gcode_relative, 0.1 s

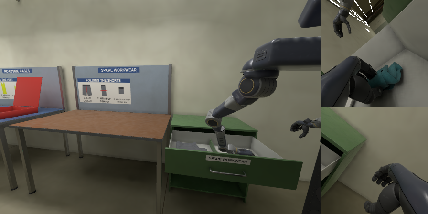R 472 -323 864, 34 0 -94, 94 1 34, 52, tips 15 14 124, 21 80 125, 4 80 125, -12 81 122, -28 83 110. L 387 -13 636, 1 -54 -84, 0 84 -54, 17, tips 17 -30 125, 22 -61 128, 5 -62 127, -14 -64 124, -31 -66 112. Base. Camera -500 534 1199, 97 15 -18, 16 -99 1

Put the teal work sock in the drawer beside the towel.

T1 G91 G1 X0.0 Y0.0 Z0.0 A0.0 B0.0 C0.0 S51.5
T2 G91 G1 X0.0 Y0.6 Z1.1 A0.0 B0.0 C0.0 S75.0
T2 M100 (thumb) -0.3 2.9 -1.1
T2 M100 (index) -1.0 -3.4 -1.5
T2 M100 (middle) -0.8 -3.2 -1.0
T2 M100 (ring) 0.3 -1.5 -0.5
